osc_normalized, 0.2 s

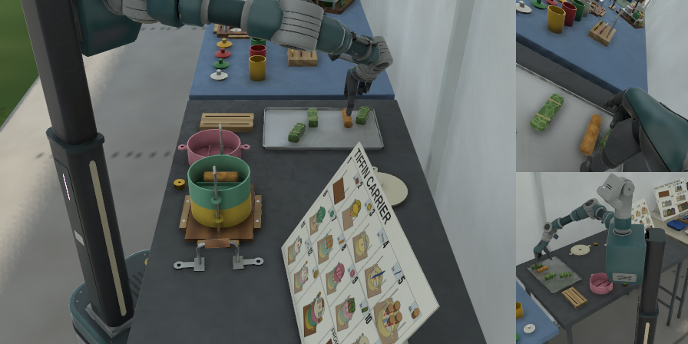R 563 -365 75, -13 12 -98, 73 68 -1, 67, tips 15 -9 124, 16 103 125, 6 44 74, -10 40 66, -21 39 59. Base. Camera -628 -1253 867, 56 60 -58, 72 -69 -1

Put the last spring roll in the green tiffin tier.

[0.054, 0.034, -0.039, 0.018, -0.003, 0.048, -0.39, 0.000, 0.000, 0.000, 0.000, 0.000, 0.000, 0.000, 0.000, 0.000, 0.000, 0.000, 0.000, 0.000, 0.000, 0.000, 0.000, 0.000, 0.000]
